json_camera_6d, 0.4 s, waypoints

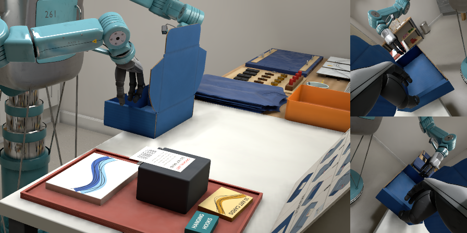R -129 -49 1296, -10 95 31, 47 -23 85, 30, tips 16 24 124, 21 69 125, 4 69 125. L -13 -104 1490, -8 94 32, 30 -28 91, 38, tips 15 -20 124, 21 -73 125, 4 -73 126. Base. Camera 1281, 9 -94 -32
{"right": {"position": [-0.129, -0.049, 1.296], "rotation": [-0.875, -0.229, 0.427, 0.475, -0.233, 0.849], "gripper": 0.030, "thumb": [0.016, 0.024, 0.124], "index": [0.021, 0.069, 0.125], "middle": [0.004, 0.069, 0.125]}, "left": {"position": [-0.013, -0.104, 1.490], "rotation": [-0.950, -0.174, 0.259, 0.300, -0.283, 0.911], "gripper": 0.038, "thumb": [0.015, -0.020, 0.124], "index": [0.021, -0.073, 0.125], "middle": [0.004, -0.073, 0.126]}, "base": [0.000, 0.000, 0.000]}

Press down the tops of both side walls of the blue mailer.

{"right": {"position": [-0.126, -0.046, 1.289], "rotation": [-0.871, -0.231, 0.433, 0.481, -0.231, 0.846], "gripper": 0.030, "thumb": [0.015, 0.023, 0.124], "index": [0.021, 0.068, 0.126], "middle": [0.004, 0.069, 0.125]}, "left": {"position": [-0.004, -0.114, 1.516], "rotation": [-0.908, -0.211, 0.362, 0.409, -0.258, 0.875], "gripper": 0.028, "thumb": [0.016, -0.028, 0.123], "index": [0.021, -0.067, 0.125], "middle": [0.004, -0.069, 0.125]}, "base": [0.000, 0.000, 0.000]}
